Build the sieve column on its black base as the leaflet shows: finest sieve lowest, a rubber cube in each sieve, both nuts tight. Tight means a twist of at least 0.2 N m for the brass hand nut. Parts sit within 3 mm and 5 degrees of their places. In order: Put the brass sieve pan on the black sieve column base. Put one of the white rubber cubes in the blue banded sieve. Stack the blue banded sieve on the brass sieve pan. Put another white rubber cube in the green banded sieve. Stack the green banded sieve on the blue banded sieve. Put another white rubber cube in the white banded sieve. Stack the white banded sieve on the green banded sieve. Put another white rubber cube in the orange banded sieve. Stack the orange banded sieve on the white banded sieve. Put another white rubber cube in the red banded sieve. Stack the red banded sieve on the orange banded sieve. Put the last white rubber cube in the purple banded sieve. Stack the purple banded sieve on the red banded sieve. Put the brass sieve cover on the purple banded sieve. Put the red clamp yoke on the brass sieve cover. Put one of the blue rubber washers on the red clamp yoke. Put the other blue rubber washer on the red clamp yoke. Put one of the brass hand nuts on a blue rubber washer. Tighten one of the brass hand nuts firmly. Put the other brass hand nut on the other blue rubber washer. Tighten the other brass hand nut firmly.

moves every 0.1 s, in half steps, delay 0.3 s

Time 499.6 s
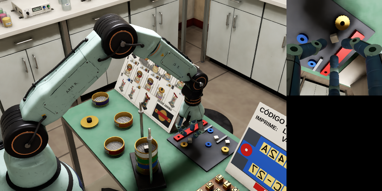C536 R538721480500600500433500575030t500477647i520512647m480512646e477601453

R499516499t500503499i495497498m504498499
Rt500503500i497498500m503498500
R498500496t500503499i497498499m503498499
R497500494t500499501i501501501m499500501
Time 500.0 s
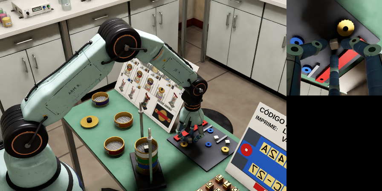C536 R538726480500600500431500572027t500479647i519511647m481511646e479604454

Rt500502499i496498499m504498499
Rt500503501i497498501m503499501
Rt500504500i497498500m503498500
Rt500501501m503498501
